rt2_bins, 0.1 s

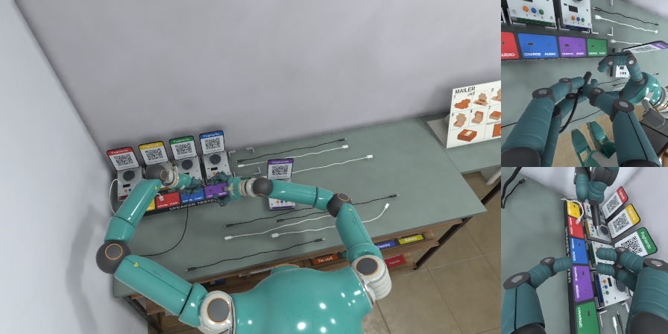R 585 172 180, 44 76 -47, 81 -10 58, 31, tips 0 -25 129, 12 23 131, -12 23 130. L 569 233 239, 22 -49 -84, -13 -87 47, 0, tips 0 5 145, 12 -8 147, -12 -1 146. Base. Camera -212 183 1388, 58 -12 -80, -22 -97 -1

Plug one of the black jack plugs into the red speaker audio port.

0 124 127 130 133 130 127 179 128 128 128 128 128 128 128 128 128 125 135 145 128 128 128 255 128 128 128 128 128 128 128 128 128 128 128 128
